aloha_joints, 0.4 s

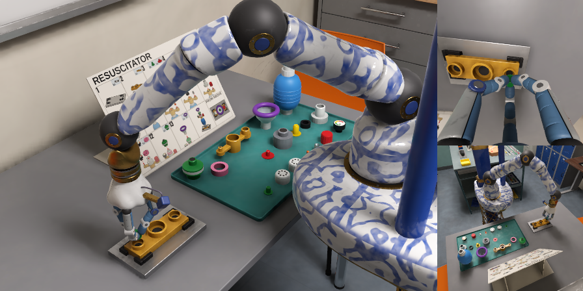R joints -59 52 -19 86 22 46 -34, 428 387 80, -1 1 -100, 41 91 0, 6, tips 0 -10 146, 9 5 146, -11 6 146. Torso joints 521. Base. Camera -248 896 833, 54 -64 -55, -78 -63 -3
[-1.025, 0.908, -0.332, 1.493, 0.379, 0.807, -0.602, 0.04, 0.000, -0.010, 0.146, 0.009, 0.005, 0.146, -0.011, 0.006, 0.146, 0.521, 0.000, 0.000, 0.000]

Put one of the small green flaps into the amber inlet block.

[-1.022, 0.910, -0.328, 1.500, 0.382, 0.793, -0.607, 0.00, 0.000, 0.002, 0.139, -0.007, -0.004, 0.136, 0.005, -0.003, 0.137, 0.521, 0.000, 0.000, -0.001]
